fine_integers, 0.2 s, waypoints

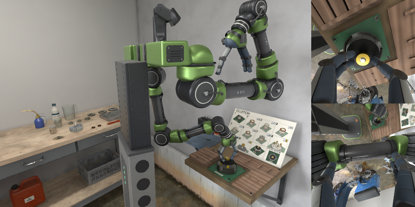R 261 -219 1487, 0 0 -100, 100 0 0, 126, tips 0 -75 146, 12 74 147, -12 74 147. L 446 -22 928, 0 0 -100, 97 -25 0, 37, tips 0 27 146, 12 -27 147, -12 -28 147. Base. Camera -311 -839 1576, 34 90 -27, 93 -36 -4
26105,-21926,148702,-22211,-22208,28,12610,0,-7488,14558,1151,7365,14673,-1152,7365,14673,44568,-2156,92836,-24797,-19284,82,3738,0,2716,14568,1152,-2714,14667,-1151,-2750,14654,0,0,0

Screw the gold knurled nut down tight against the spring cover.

26113,-21941,148699,-22217,-22214,38,12610,0,-7483,14560,1151,7360,14675,-1152,7360,14675,44474,-1909,92802,-23635,-20648,30,3229,0,2518,14521,1151,-2474,14667,-1152,-2468,14655,-3,22,2
